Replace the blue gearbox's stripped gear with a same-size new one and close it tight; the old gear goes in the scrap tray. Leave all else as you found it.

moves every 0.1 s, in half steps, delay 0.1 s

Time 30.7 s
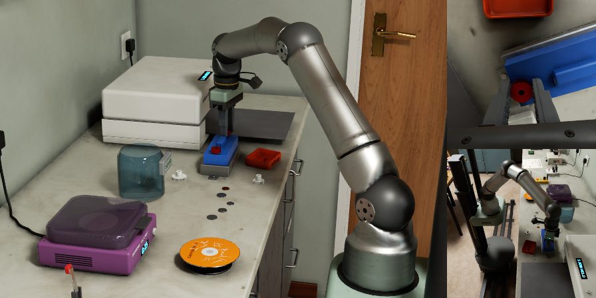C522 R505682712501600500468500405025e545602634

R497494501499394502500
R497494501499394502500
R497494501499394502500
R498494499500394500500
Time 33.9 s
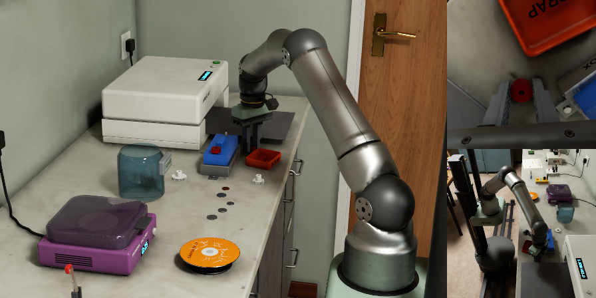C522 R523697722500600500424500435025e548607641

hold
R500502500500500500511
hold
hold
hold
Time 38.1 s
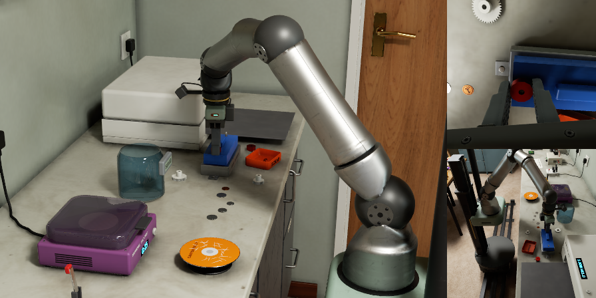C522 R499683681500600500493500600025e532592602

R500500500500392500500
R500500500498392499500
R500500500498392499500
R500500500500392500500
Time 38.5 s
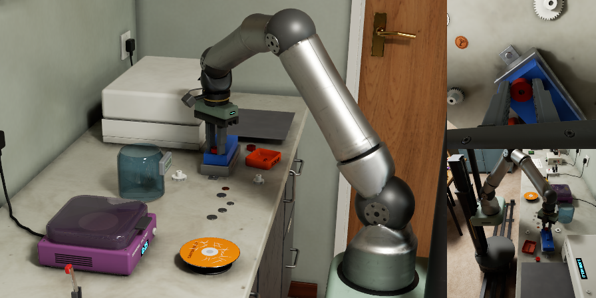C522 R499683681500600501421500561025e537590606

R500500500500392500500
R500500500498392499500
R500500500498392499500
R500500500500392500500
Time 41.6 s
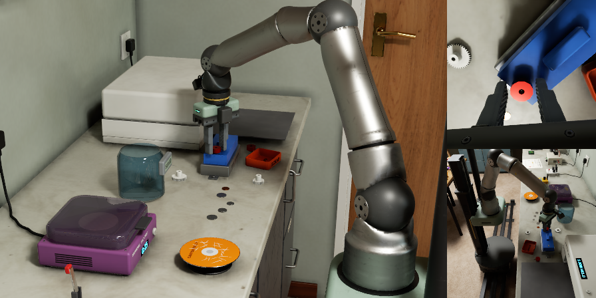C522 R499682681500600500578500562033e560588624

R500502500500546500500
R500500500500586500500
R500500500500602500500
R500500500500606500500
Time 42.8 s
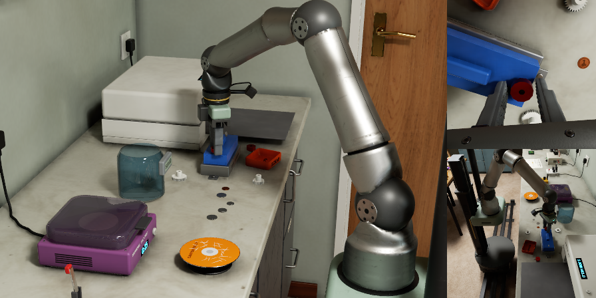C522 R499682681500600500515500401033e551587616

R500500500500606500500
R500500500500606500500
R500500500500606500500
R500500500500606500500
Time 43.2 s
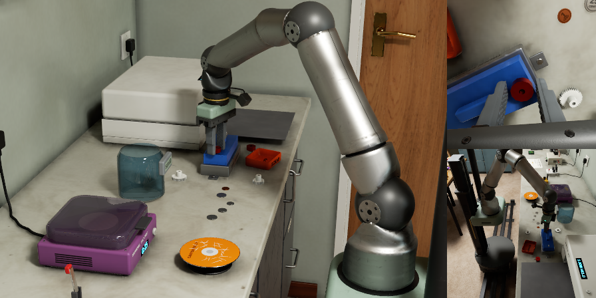C522 R499682681500600501438500422033e547588613

R500500500500606500500
R500502500500606500500
R500500500500604500500
R500500500500606500500
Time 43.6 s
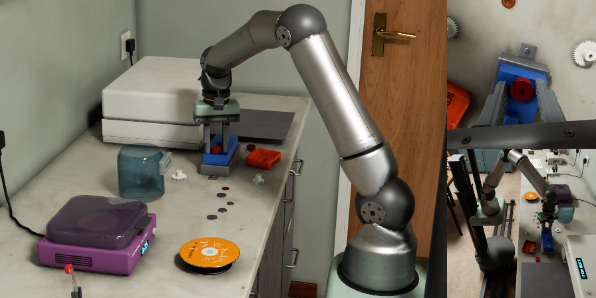C522 R499682681500600500400500492033e543588610

R500500500500606500500e475508481
R500500500500606500500
R500500500500606500500
R500500500500606500500
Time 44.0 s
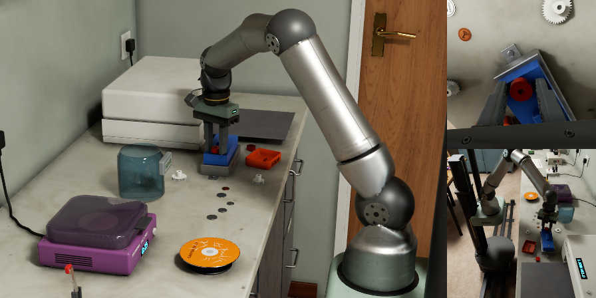C522 R499682681500600500426500568033e537590606

R500502500500606500500
R500500500502604501500
R500500500502606501500
R501500498500606500500
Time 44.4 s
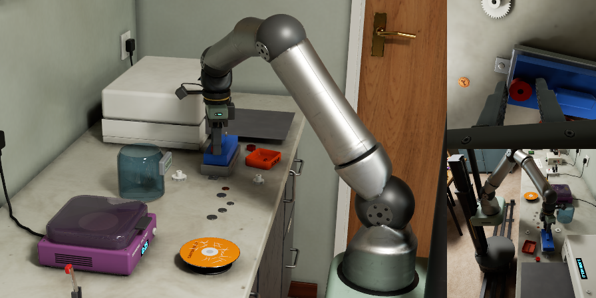C522 R499682681500600500499500600033e532592603

R500500500500606500500
R500500500500606500500
R500500500500604500500
R500500500500598500500
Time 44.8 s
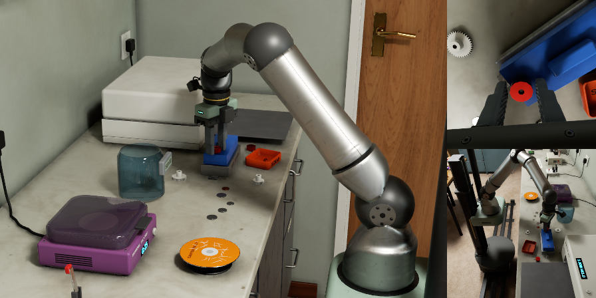C522 R499682681500600500573500569033e526596599

R500502500500560500500
R500502500500520500500
R500500500
R500500500500498500467
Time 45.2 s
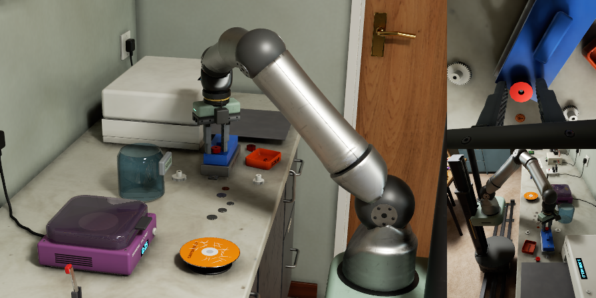C522 R499682681500600500593500537033e522598597

hold
hold
hold
R500500500500492500500
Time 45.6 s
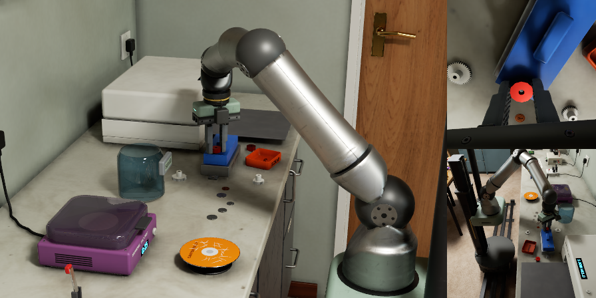C522 R499682681500600500593500538025e522598597

R500500500500456500500
R500500500500416500500
R500500500500396500500
R500500500500394500500
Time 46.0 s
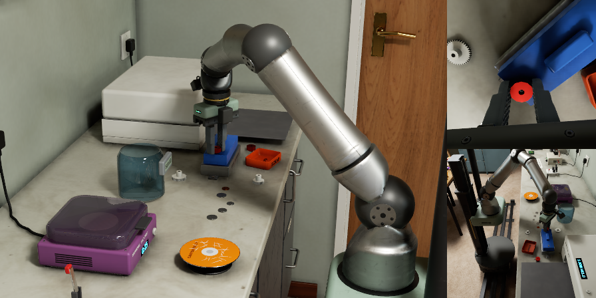C522 R499682681500600500567500574025e525596599

R500500500500394500500
R500500500500394500500
R500500500500394500500
R500500500500394500500
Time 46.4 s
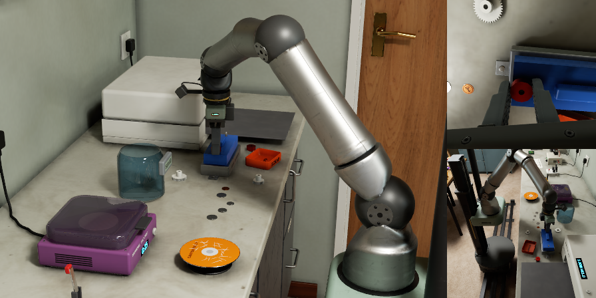C522 R499682681500600500491500600025e531593602

R500500500500394500500
R500500500500396500500
R500500500500394500500
R500500500500394500500
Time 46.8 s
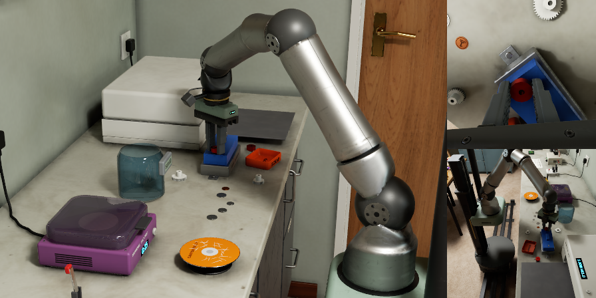C522 R499682681500600500421500562025e537590606

R500500500500394500500
R499500502500394500500
R499500502500394500500
R499500502500394500500
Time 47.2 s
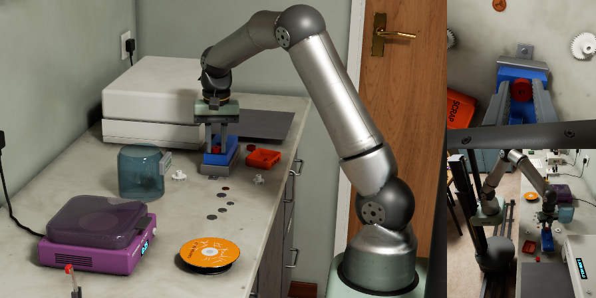C522 R499682681500600500401500485025e542589609

R500500500500394500500
R500500500500394500500
R499500502500394500500
R499500502500394500500
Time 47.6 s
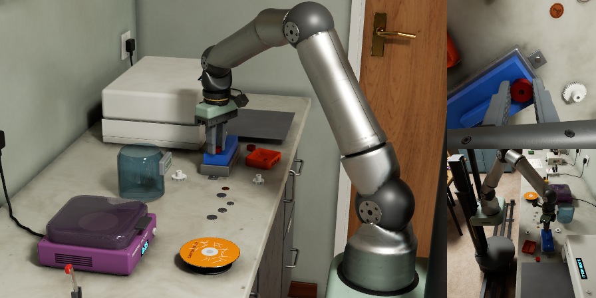C522 R499682681500600500444500417025e546588612

R499500502500394500500
R500500500500394500500
R500500500500394500500
R500500500500394500500
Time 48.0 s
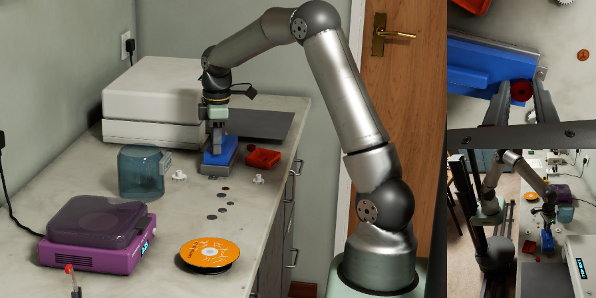C522 R499682681500600500522500403025e550587615

R500500500500394500500
R500500500500394500500
R500498500500394500500
R500498500500394500500
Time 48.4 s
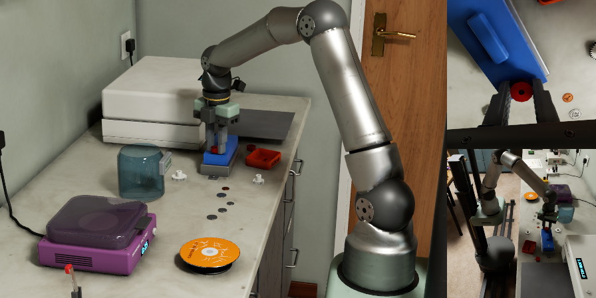C522 R499682681500600500587500450025e554588618

R500500500500394500500
R500500500500394500500
R500500500500394500500
R500498500500402500500
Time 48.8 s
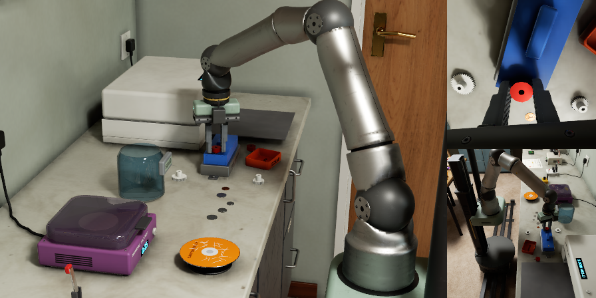C522 R499682681500600500596500529025e558588622

R500498500500440500500
R500500500500480500500
hold
hold
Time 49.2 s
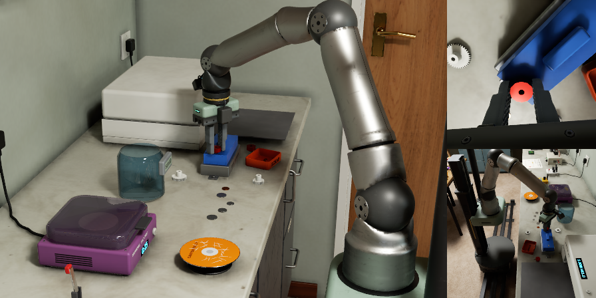C522 R499682681500600500579500562025e560589624

R500500500500500500510
R500500500500500500508
hold
hold
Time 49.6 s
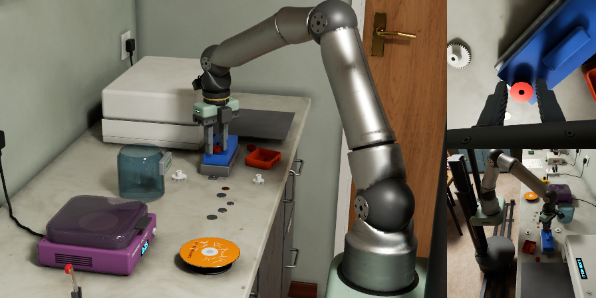C522 R499682681500600500578500562033e560589624

R500500500500524500500
R500500500500568500500
R500500500500598500500
R500500500500606500500
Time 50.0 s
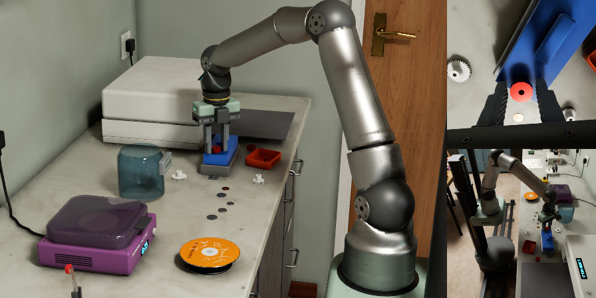C522 R499682681500600500595500532033e559588623

R500500500500606500500
R500500500500606500500
R500500500500606500500
R500500500500606500500
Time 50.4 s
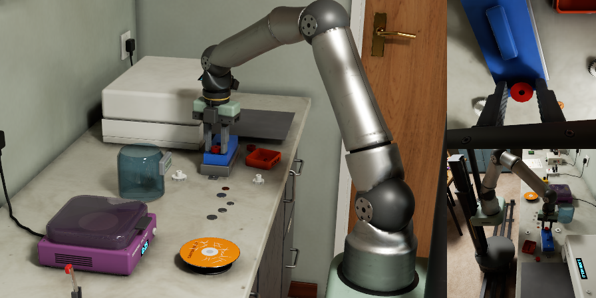C522 R499682681499600500588500452033e555588619

R500500500500606500500
R500500500500606500500
R500500500500604500500
R500500500500606500500
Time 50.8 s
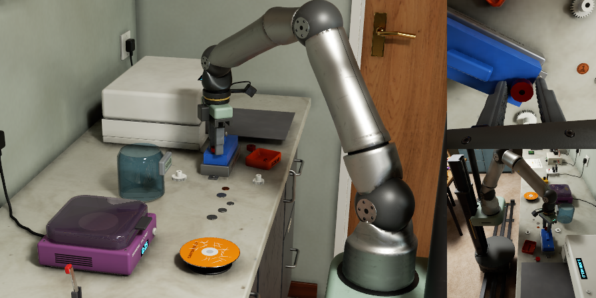C522 R499682681499600500525500403033e551587616

R500500500500606500500
R500500500498606499500
R500500500498606499500
R498500499500606500500
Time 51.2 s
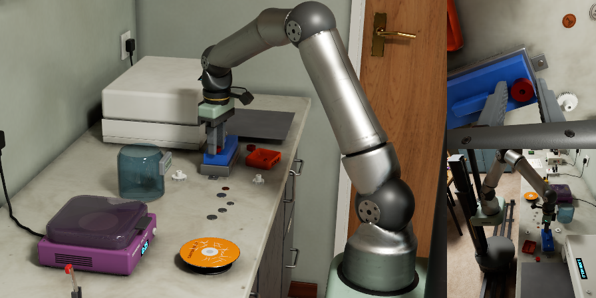C522 R499682681500600500446500416033e547588613

R499500497500606500500
R500500500500606500500
R502500501500606500500
R500500500500606500500
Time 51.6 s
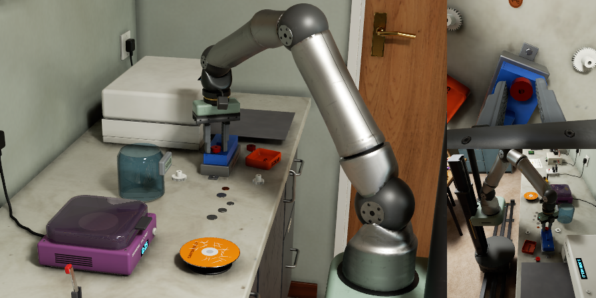C522 R499682681500600500402500482033e543588610

R500500500500604500500e472506482
R500500500500604500500
R500502500500606500500
R500502500500606500500
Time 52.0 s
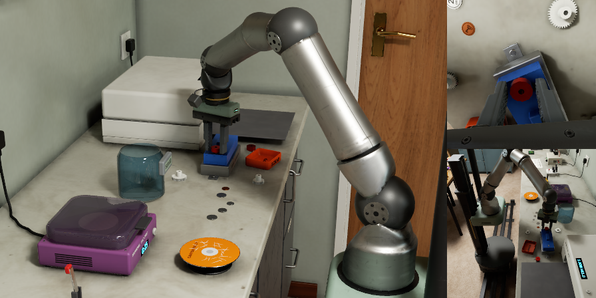C522 R499682681500600500420500560033e538589606

R500500500500606500500
R500500500500606500500
R500500500500606500500
R500500500500606500500
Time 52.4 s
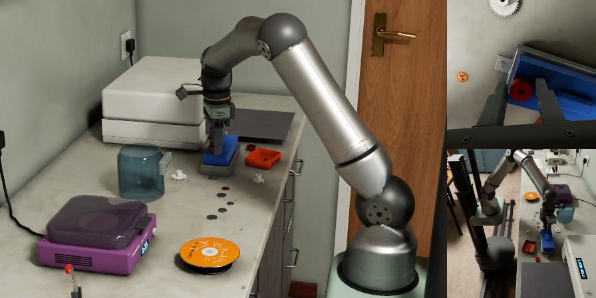C522 R499682681500600500489500599033e533592603

R500500500500604500500
R500500500500604500500
R500500500500606500500
R500500500500606500500
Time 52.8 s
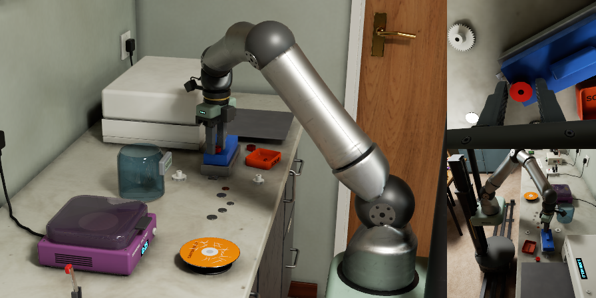C522 R499682681500600500565500576033e527595599

R500500500500582500500
R500502500500538500500
R500500500
hold
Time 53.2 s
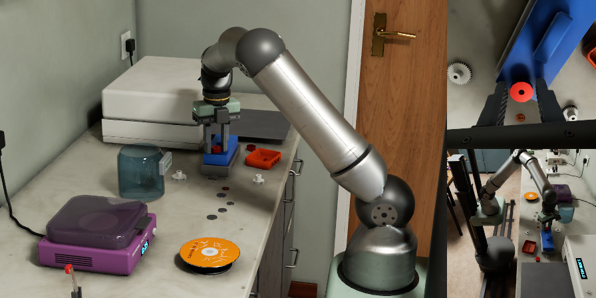C522 R499682681499600500593500537033e522598597

R500500500500498500468
hold
hold
hold
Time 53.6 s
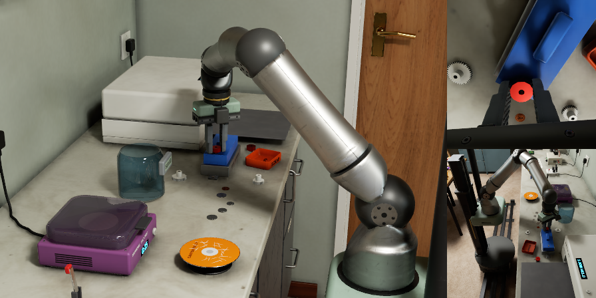C522 R499682681499600500593500538025e522598597

R500500500500476500500
R500500500501432498500
R500500500500404500500
R500500500500396500500
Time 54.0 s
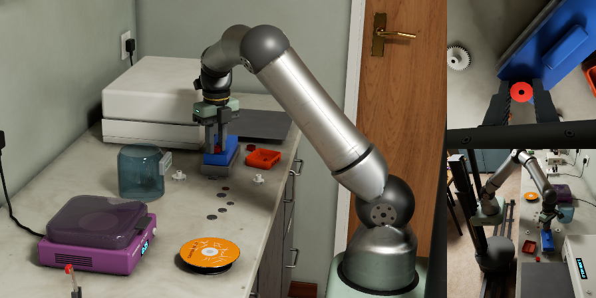C522 R499682681500600500574500567025e524597598

R500500500500394500500
R500500500500394500500
R500500500500394500500
R500500500500394500500
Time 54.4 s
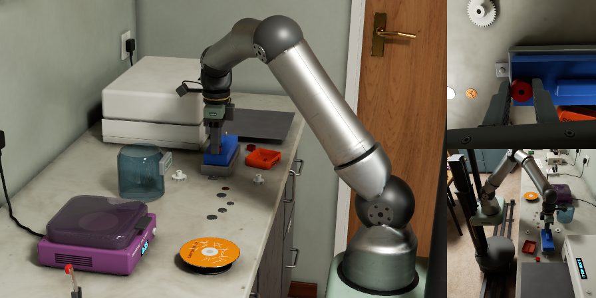C522 R499682681500600500502500600025e531593602

R500500500500394500500
R502500501500394500500
R502500501500394500500
R500500500500394500500
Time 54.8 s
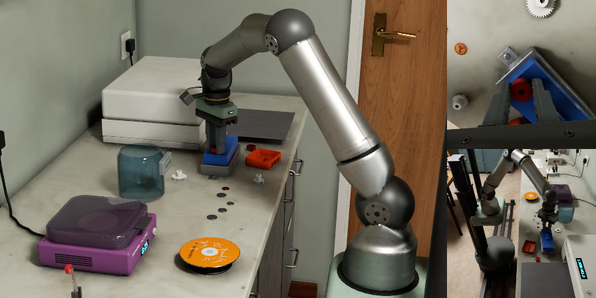C522 R499682681500600500428500569025e536590605

R500500500500396500500
R499500502500394500500
R499500502500394500500
R499500502500394500500
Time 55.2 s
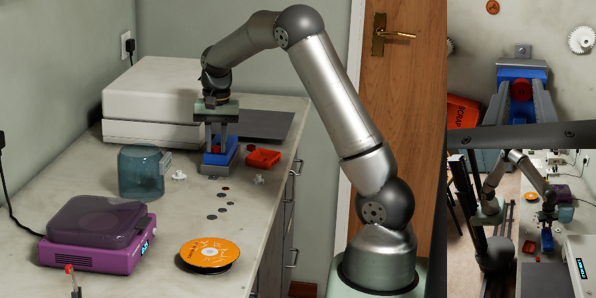C522 R499682681500600500400500495025e541589609

R499500502500394500500
R499500502500394500500
R499500502500394500500
R499500502500394500500
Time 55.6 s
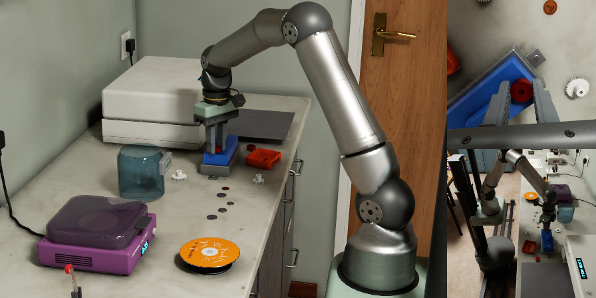C522 R499682681500600500436500423025e546588612

R499500502500394500500
R499500502500394500500
R500500500500394500500
R500500500500394500500
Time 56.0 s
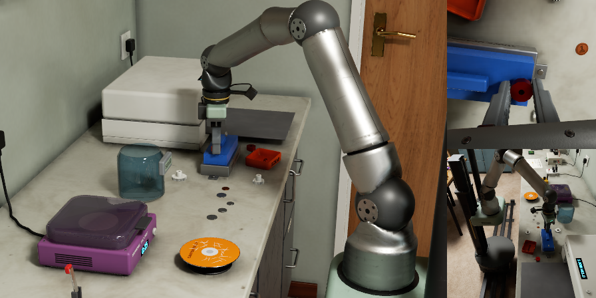C522 R499682681500600500512500401025e550587615

R500500500500394500500
R500500500500396500500
R500500500500394500500
R500500500500394500500
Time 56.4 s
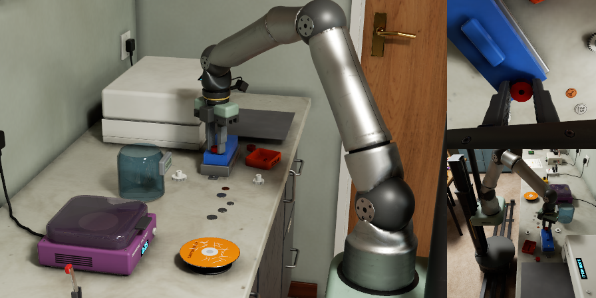C522 R499682681500600500581500441025e553587618

R500500500500394500500
R500500500500394500500
R500500500500394500500
R500500500500394500500
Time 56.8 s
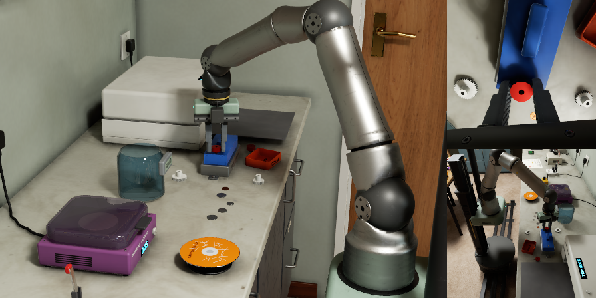C522 R499682681500600500598500519025e557588621

R500500500500418500500
R500500500500462500500
hold
hold
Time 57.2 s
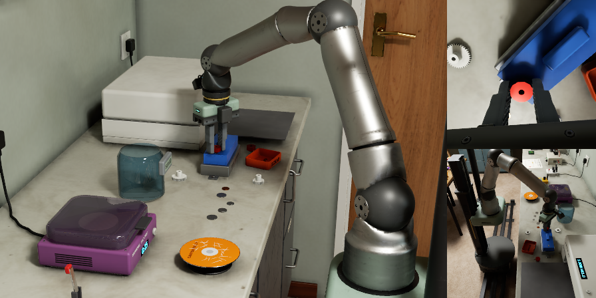C522 R499682681500600500578500562025e560588624

R500500500500500500510
R500500500500500500508
hold
hold
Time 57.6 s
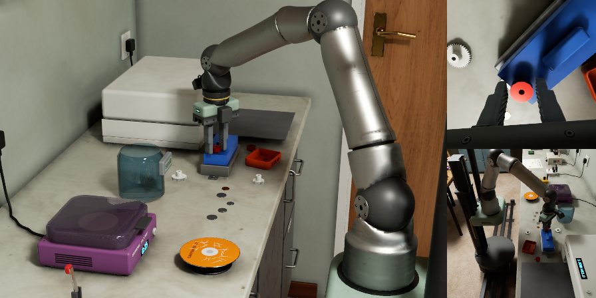C522 R499682681500600500578500562033e560588624

R500500500500508500500
R500500500500546500500
R500500500500586500500
R498500499500602500500
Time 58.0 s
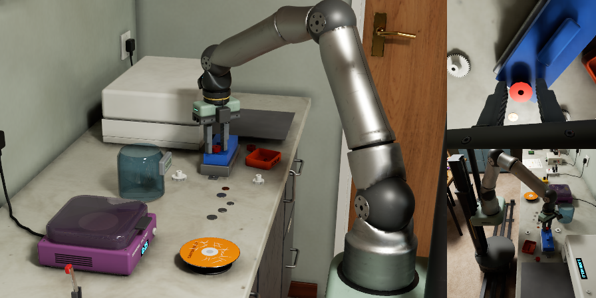C522 R499682681500600500591500541033e559588623

R500500500500606500500
R500500500500606500500
R500500500500606500500
R500500500500606500500
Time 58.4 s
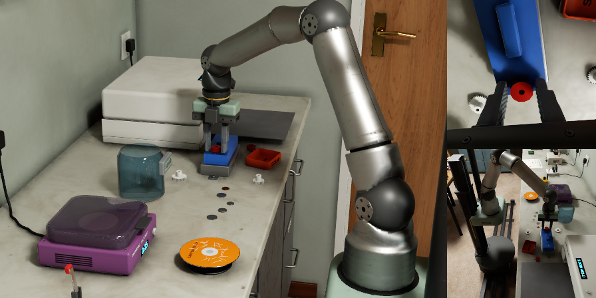C522 R499682681500600500592500462033e555587620

R500500500500606500500
R500500500500606500500
R500500500500606500500
R500500500500606500500
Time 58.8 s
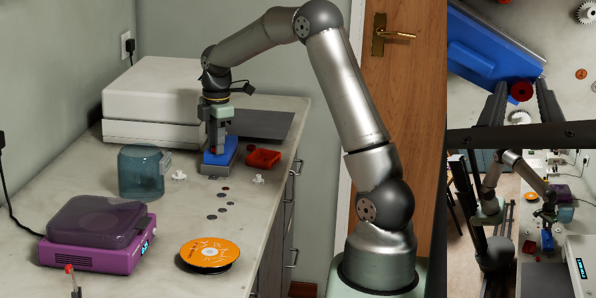C522 R499682681500600500535500406033e552587616

R500500500500606500500
R500500500500606500500
R500500500500606500500
R500500500500606500500
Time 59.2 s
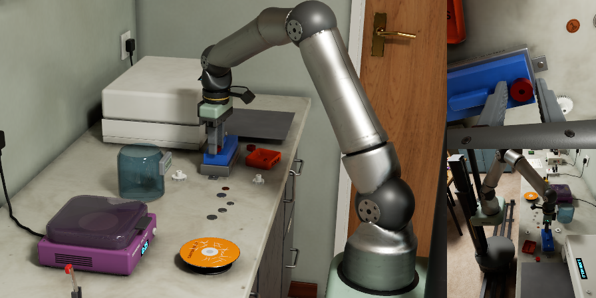C522 R499682681500600501455500411033e548587613

R500500500500606500500
R500500500500604500500
R500500500500604500500
R500500500500606500500
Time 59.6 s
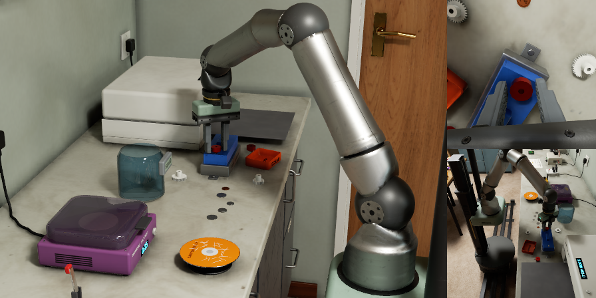C522 R499682681500600501404500472033e544588610

R500500500500606500500
R500500500499606502500
R500500500500606500500
R500502500500606500500
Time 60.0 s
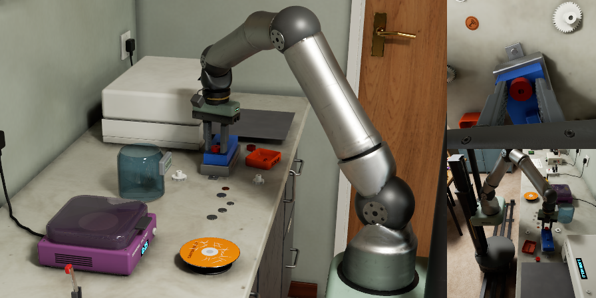C522 R499682681500600500414500551033e539589607

R500502500500606500500e473512480
R502500501500606500500
R500500500500606500500
R500498500500606500500
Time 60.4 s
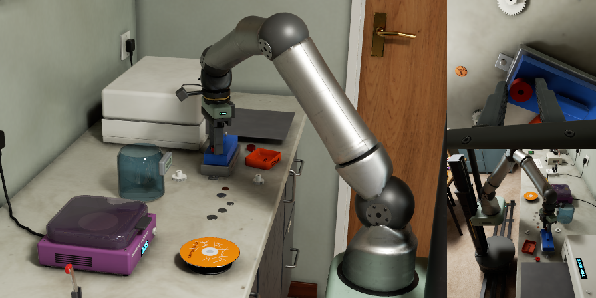C522 R499682681500600500479500598033e534592603

R500500500500604500500
R500502500500604500500
R502502501500606500500
R500500500500606500500
